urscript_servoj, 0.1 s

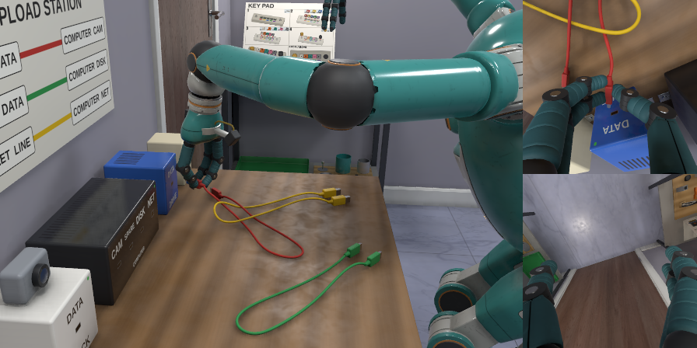R joints 155 83 -105 82 -64 103 119, 527 -341 299, 0 0 -100, 0 100 0, 126, tips 0 -75 146, 12 74 147, -12 74 147. L joints 97 81 -63 90 90 -81 -74, 597 352 71, 16 -4 -99, 28 96 1, 3, tips 0 9 145, 12 -10 146, -12 -10 146. Torso joints 347. Base. Camera 116 1188 474, 36 -85 -38, -92 -39 1
servoj([2.7042, 1.4432, -1.8294, 1.4311, -1.1118, 1.8032, 2.0815]) # right
rq_move(0) # right
set_thumb([0.000, -0.075, 0.146]) # right
set_index([0.012, 0.074, 0.147]) # right
set_middle([-0.012, 0.074, 0.147]) # right
servoj([1.6976, 1.4212, -1.0940, 1.5632, 1.5792, -1.4130, -1.2933]) # left
rq_move(250) # left
set_thumb([0.000, 0.009, 0.145]) # left
set_index([0.012, -0.010, 0.146]) # left
set_middle([-0.012, -0.010, 0.146]) # left
set_torso([0.347])
set_base([0.000, 0.000, 0.0000])

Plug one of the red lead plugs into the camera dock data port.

servoj([1.6959, 1.5189, -1.1054, 1.6782, 1.4843, -1.4651, -1.1656]) # left
rq_move(255) # left
set_thumb([0.000, -0.012, 0.133]) # left
set_index([0.012, 0.006, 0.138]) # left
set_middle([-0.012, 0.008, 0.138]) # left
